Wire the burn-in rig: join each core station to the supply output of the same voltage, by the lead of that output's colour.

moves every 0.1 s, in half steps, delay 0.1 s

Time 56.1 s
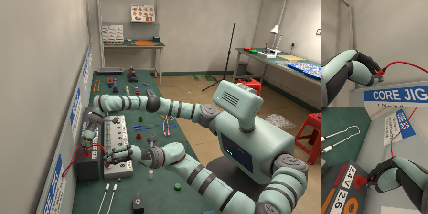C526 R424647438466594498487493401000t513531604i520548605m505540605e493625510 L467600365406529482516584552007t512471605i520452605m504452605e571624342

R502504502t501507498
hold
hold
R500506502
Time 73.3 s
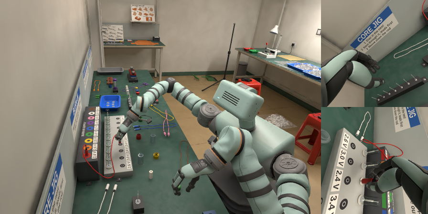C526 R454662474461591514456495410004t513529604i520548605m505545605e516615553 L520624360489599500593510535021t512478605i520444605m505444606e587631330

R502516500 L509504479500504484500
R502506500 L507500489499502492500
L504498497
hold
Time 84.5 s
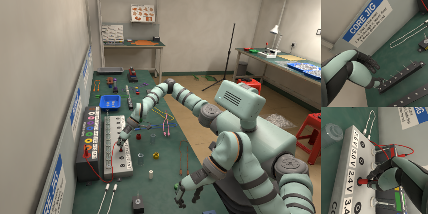C526 R455669474465593513456496411000t510533604i522546606m505540604e516616552 L523626356500600500595500532021t512478605i520444605m505444606e588630329

R495524520
R492524515t503508498i497492497m500498499
R491524511
R493524509
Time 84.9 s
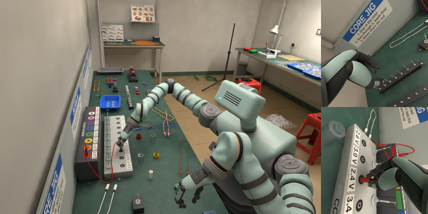C526 R454670475465593513456496410000t511533605i523550607m505539603e516616553 L523625356500600500595500532021t512478605i520444605m505444606e588630329

R495518505
R502496502t502511497i496487496m500497499
R508480501t502511496i497487496
R510474499t502512496m500495498
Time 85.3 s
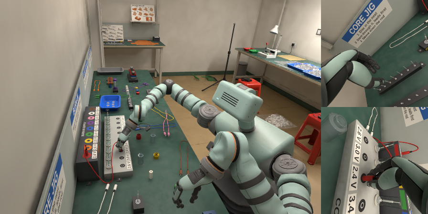C526 R454671475466593514455497411000t512535605i522551607m505540605e516617553 L522625356500600500595500532021t512478605i520444605m505444606e588629329

R508474497
R508476497i496486496
R508478497
hold
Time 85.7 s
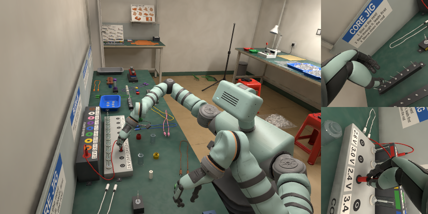C526 R454667474466593514455497411000t513535605i522547607m506540605e516616553 L522625356500600500595500532021t512478605i520444605m505444606e589629329

hold
Rt501510497i497491497
Rt501511496
hold
Rt500505497i498495498m499500499
Rt500494499i500505499m500510500
Rt500486500i499510499m501517501
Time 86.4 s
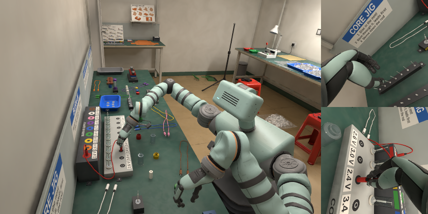C526 R454667474466593514455497411000t513535604i521547607m506541605e516616553 L522625356500600500595500532021t512478605i520444605m505444606e589629329

Rt500485500i500513499m501517500
Ri499509499m499514500
Rt500495500m498508499
Rt500499500i499500500m498504500
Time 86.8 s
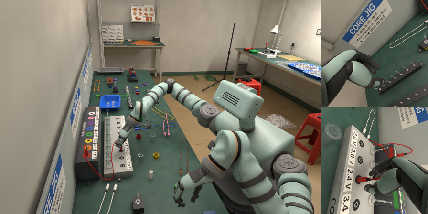C526 R455667475466593514455497411026t513520604i520559605m506560605e516616553 L522625356500600500595500532021t512478605i520444605m505444606e588629329

hold
Rm499500500
Rm500499500
R504492499m500498501
R504486499m500498501
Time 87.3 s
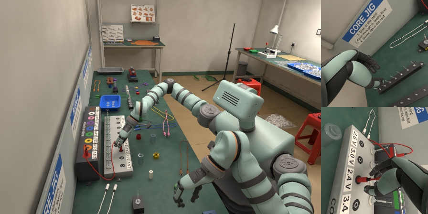C526 R455667474466593514455497411027t513520604i519558605m505562605e516616553 L522625356500600500595500532021t512478605i520444605m505444606e588629329

R508472497m500498501
R517458496m501498500
R527440495
R535422496
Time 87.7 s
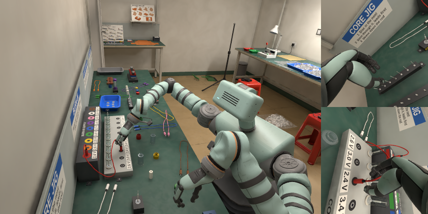C526 R457660474466593514455497411026t513520604i519558605m505559606e518614554 L522625356500600500595500532021t512478605i520444605m505444606e588629329

R544406500
R550396504
R552396505
R550404504
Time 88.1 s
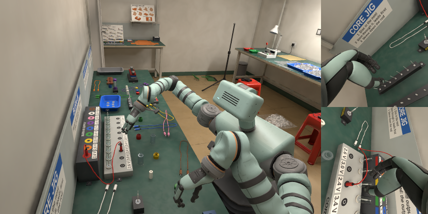C526 R466640474465593514455497411026t513520604i519558605m506559606e521611556 L522625356500600500595500532021t512478605i520444605m505444606e588629329

R538426503
R526452501
R512476500
R504490501
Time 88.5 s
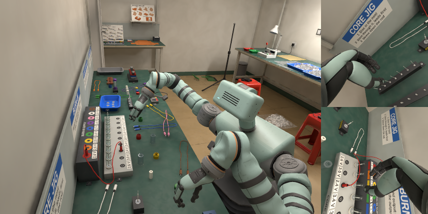C526 R474626475465593514455497411026t513520604i519558605m506559606e522609555 L522625356500600500595500532021t512478605i520444605m505444606e588630329

hold
hold
B501503495
B503513481
